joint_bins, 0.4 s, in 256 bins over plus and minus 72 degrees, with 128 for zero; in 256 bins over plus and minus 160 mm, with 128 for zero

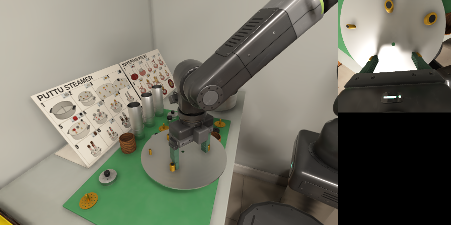R joints -47 38 93 1 50 67, 421 298 122, -1 0 -100, -34 -94 0, 96. Torso joints 457. Base. Camera 254 604 468, 53 -68 -50, -80 -59 -4

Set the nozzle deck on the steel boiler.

145 119 135 127 130 137 255 128 128 128 128
